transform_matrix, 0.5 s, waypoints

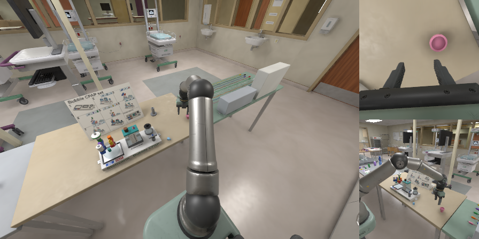R 598 -292 87, 0 5 -100, -51 -86 -4, 58. Base. Camera 3 107 706, 61 -38 -69, -52 -85 0
matrix: 0.861 -0.508 0.003 0.598 -0.508 -0.860 0.049 -0.292 -0.022 -0.044 -0.999 0.087; gripper: 0.058
base: 0.000 0.000 0.000

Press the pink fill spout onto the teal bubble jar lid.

matrix: 0.718 -0.696 -0.006 0.601 -0.696 -0.718 0.005 -0.346 -0.008 0.000 -1.000 0.072
